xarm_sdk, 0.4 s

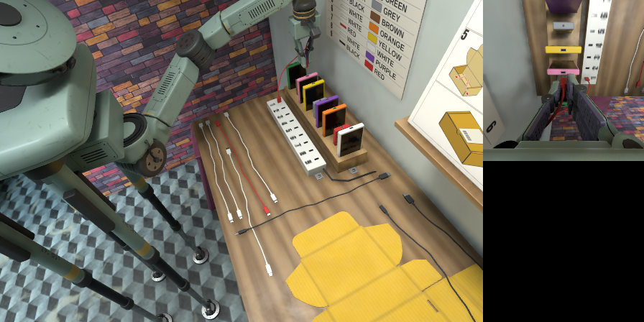R 811 172 222, 0 4 -100, -100 -2 0, 11. Base. Camera 475 -664 798, 2 66 -75, 94 -27 -20
arm.set_servo_cartesian([811.5, 171.7, 221.5, 179.8, 2.3, -88.7])
arm.set_gripper_position(76)
base.move(0.0, 0.0, 0.0)

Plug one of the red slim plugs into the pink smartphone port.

arm.set_servo_cartesian([811.5, 171.7, 205.5, 179.7, 2.2, -88.7])
arm.set_gripper_position(13)
base.move(0.1, 0.0, 0.0)
